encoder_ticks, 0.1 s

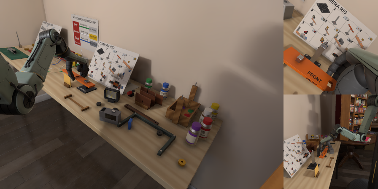R joints -85 16 102 -24 -88 36, 198 563 949, 0 0 -100, 73 68 1, 35, tips 20 28 148, 30 82 150, 8 82 150, -14 51 68. Torso joints 719. Base. Camera 405 -323 1354, 18 85 -50, 98 -15 11
1081,2225,3212,1777,1042,2460,35,20,28,148,30,82,150,8,82,150,-14,51,68,719,0,0,2048

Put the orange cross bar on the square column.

1085,2284,3178,1778,1021,2446,20,20,44,145,30,76,149,7,75,148,-13,51,68,719,0,0,2048
